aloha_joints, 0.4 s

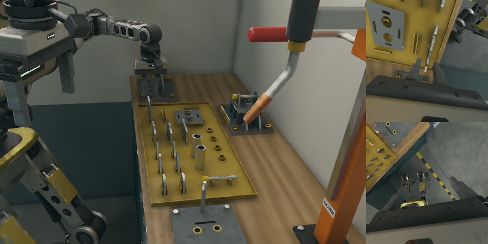R joints -11 140 39 97 142 -99 34, 349 -257 395, 0 0 -100, 0 -100 0, 110. L joints 106 103 -104 128 88 -94 -39, 273 413 107, 0 1 -100, -90 -43 0, 30. Torso joints 341. Base. Camera 683 -681 653, -22 84 -50, 96 27 4
[1.852, 1.799, -1.811, 2.235, 1.535, -1.637, -0.680, 0.27, -0.191, 2.436, 0.683, 1.695, 2.471, -1.731, 0.600, 1.00, 0.341, 0.000, 0.000, 0.000]

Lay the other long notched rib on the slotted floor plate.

[1.817, 1.759, -1.843, 2.264, 1.518, -1.575, -0.611, 0.27, -0.191, 2.436, 0.683, 1.694, 2.472, -1.732, 0.599, 1.00, 0.341, 0.000, 0.000, 0.000]
